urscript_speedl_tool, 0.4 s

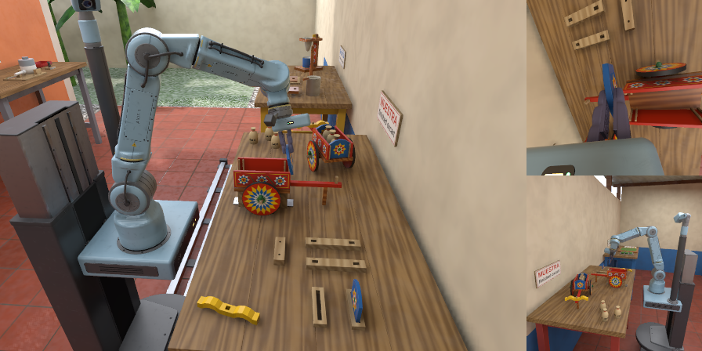R 61 403 852, 17 91 -37, -97 22 8, 6. Base. Camera 637, -1 50 87, 100 1 0

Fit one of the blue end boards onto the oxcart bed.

speedl(in_tool([-0.156, 0.044, -0.030, 0.09, -0.04, 0.04]), a=5)
rq_move(255)
set_base([0.000, 0.000, 0.000])
